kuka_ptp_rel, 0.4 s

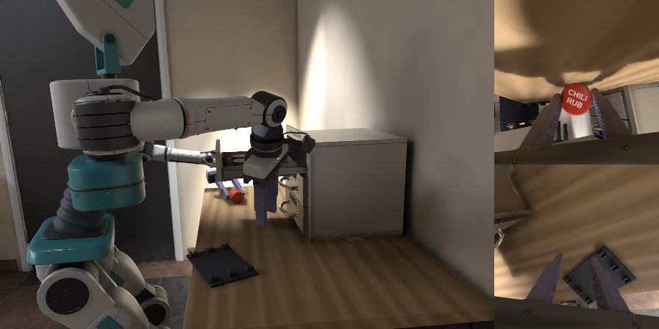R joints 106 88 -105 110 -73 79 67, 392 -371 140, 9 32 -94, -70 -65 -29, 45. L joints 26 49 -36 78 -58 69 -91, 473 182 28, 9 -91 -41, 99 10 0, 51. Torso joints 292. Base. Camera 110 -1110 417, 30 93 -20, 95 -31 -4

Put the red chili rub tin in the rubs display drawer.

R: PTP_REL {A1 -0.01, A2 0.06, A3 0.00, A4 0.02, A5 0.00, A6 -0.01, A7 -0.05}
L: PTP_REL {A1 5.52, A2 7.47, A3 -1.19, A4 17.71, A5 -9.27, A6 -5.01, A7 10.25}
L: GRIP(44.7)
